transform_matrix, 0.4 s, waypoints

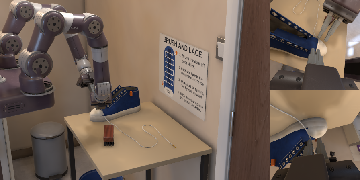R 394 -36 81, 25 70 -67, -94 34 1, 14. L 417 41 98, -2 -75 -66, -100 -3 5, 2. Base. Camera -353 -1557 782, 50 80 -35, 85 -53 -1
right matrix: -0.236 -0.939 0.250 0.394 -0.628 0.343 0.699 -0.036 -0.742 0.008 -0.670 0.081; gripper: 0.014
left matrix: 0.060 -0.998 -0.016 0.417 -0.664 -0.028 -0.747 0.041 0.745 0.055 -0.664 0.098; gripper: 0.002
base: 0.000 0.000 0.000

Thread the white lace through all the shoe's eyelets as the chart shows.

right matrix: -0.234 -0.939 0.251 0.393 -0.630 0.344 0.696 -0.035 -0.740 0.005 -0.672 0.081
left matrix: -0.016 -1.000 -0.018 0.423 -0.659 0.024 -0.752 0.042 0.752 0.000 -0.659 0.097; gripper: 0.000
